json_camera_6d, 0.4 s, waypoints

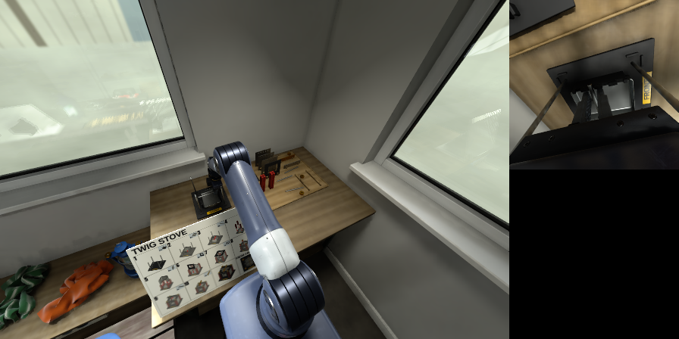R -228 125 978, -18 69 70, 42 70 -59, 14. Base. Camera 813, 0 -73 -69
{"arm": {"position": [-0.228, 0.125, 0.978], "rotation": [0.891, -0.184, 0.414, 0.416, 0.696, -0.585], "gripper": 0.014}, "base": [0.000, 0.000, 0.000]}

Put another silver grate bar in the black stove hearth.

{"arm": {"position": [-0.228, 0.119, 0.973], "rotation": [0.892, -0.183, 0.414, 0.415, 0.697, -0.585], "gripper": 0.022}, "base": [0.000, 0.000, 0.000]}
